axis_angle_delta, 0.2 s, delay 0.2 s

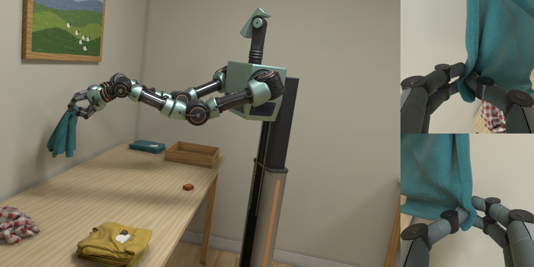R 851 -67 371, 78 32 -54, 57 0 82, 0, tips 0 -6 142, 12 10 146, -12 7 144. L 850 66 373, 78 -33 -54, -57 -1 -82, 0, tips 0 6 142, 12 -9 146, -12 -10 145. Base. Camera 780 1665 646, -28 -94 -19, -96 26 12

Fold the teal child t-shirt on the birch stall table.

right position: -0.2 -0.5 0.2; rotation: 0.85 -0.49 0.18 0.3; thumb: 0.0 1.7 -1.0; index: 0.0 -1.8 -0.8; middle: 0.0 -1.4 -0.6
left position: -0.3 -0.6 0.2; rotation: 0.93 -0.29 0.21 0.3; thumb: 0.0 -1.8 -1.0; index: 0.0 1.8 -0.8; middle: 0.0 1.7 -0.8
base: -5.0 -5.8 -12.1
